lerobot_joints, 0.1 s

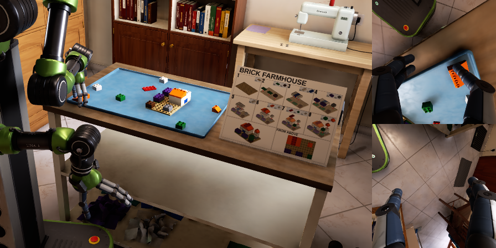R joints 1 -33 129 0 -105 0, 307 -227 1, 52 -2 -86, 86 -3 52, 126, tips 0 -75 146, 12 74 147, -12 74 147. L joints 89 -44 140 -25 -64 -139, 41 388 45, 0 0 -100, -58 81 0, 76, tips 0 47 145, 12 -46 147, -12 -46 147. Torso joints 604. Base. Camera 540 -1130 817, -2 87 -49, 100 6 7
{"right_j1.pos": 1.4, "right_j2.pos": -33.0, "right_j3.pos": 129.0, "right_j4.pos": 0.0, "right_j5.pos": -104.9, "right_j6.pos": 0.4, "right_grip.pos": 100, "right_thumb_x.pos": 0.0, "right_thumb_y.pos": -74.9, "right_thumb_z.pos": 145.6, "right_index_x.pos": 11.5, "right_index_y.pos": 73.7, "right_index_z.pos": 146.7, "right_middle_x.pos": -11.5, "right_middle_y.pos": 73.7, "right_middle_z.pos": 146.7, "left_j1.pos": 89.2, "left_j2.pos": -44.2, "left_j3.pos": 140.0, "left_j4.pos": -24.9, "left_j5.pos": -64.0, "left_j6.pos": -139.2, "left_grip.pos": 60, "left_thumb_x.pos": 0.0, "left_thumb_y.pos": 47.0, "left_thumb_z.pos": 145.3, "left_index_x.pos": 11.5, "left_index_y.pos": -45.8, "left_index_z.pos": 146.7, "left_middle_x.pos": -11.5, "left_middle_y.pos": -45.6, "left_middle_z.pos": 146.9, "t1.pos": 604.1, "forward.pos": 0.0, "left.pos": 0.0, "turn_left.pos": 0.0}

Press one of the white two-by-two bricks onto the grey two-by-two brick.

{"right_j1.pos": 1.4, "right_j2.pos": -33.0, "right_j3.pos": 129.0, "right_j4.pos": 0.0, "right_j5.pos": -104.9, "right_j6.pos": 0.4, "right_grip.pos": 100, "right_thumb_x.pos": 0.0, "right_thumb_y.pos": -74.8, "right_thumb_z.pos": 145.6, "right_index_x.pos": 11.5, "right_index_y.pos": 73.6, "right_index_z.pos": 146.8, "right_middle_x.pos": -11.5, "right_middle_y.pos": 73.6, "right_middle_z.pos": 146.8, "left_j1.pos": 89.1, "left_j2.pos": -44.1, "left_j3.pos": 138.0, "left_j4.pos": -25.3, "left_j5.pos": -62.3, "left_j6.pos": -138.1, "left_grip.pos": 60, "left_thumb_x.pos": 0.0, "left_thumb_y.pos": 47.2, "left_thumb_z.pos": 145.1, "left_index_x.pos": 11.5, "left_index_y.pos": -46.1, "left_index_z.pos": 146.7, "left_middle_x.pos": -11.5, "left_middle_y.pos": -46.0, "left_middle_z.pos": 147.3, "t1.pos": 604.2, "forward.pos": -0.2, "left.pos": 0.0, "turn_left.pos": 0.0}
